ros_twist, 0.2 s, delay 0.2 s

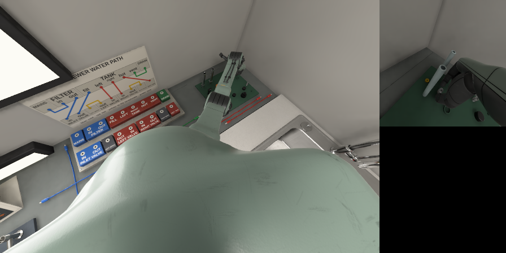R 680 -560 934, 15 5 -99, 34 -94 0, 11, tips 19 35 149, 21 78 150, 8 53 89, -13 48 80. Base. Camera 86 -20 1641, 38 -14 -91, -34 -94 0

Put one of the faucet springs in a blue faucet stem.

twist: {linear: {x: 0.000, y: 0.000, z: 0.000}, angular: {x: 0.00, y: 0.00, z: 0.00}}
gripper: {position: 0.002}
thumb: {thumb_x: 0.000, thumb_y: 0.020, thumb_z: 0.000}
index: {index_x: 0.000, index_y: -0.015, index_z: 0.000}
middle: {middle_x: 0.000, middle_y: 0.000, middle_z: 0.000}
ring: {ring_x: 0.000, ring_y: 0.000, ring_z: 0.000}
cmd_vel: {linear: {x: 0.000, y: 0.000}, angular: {z: 0.00}}
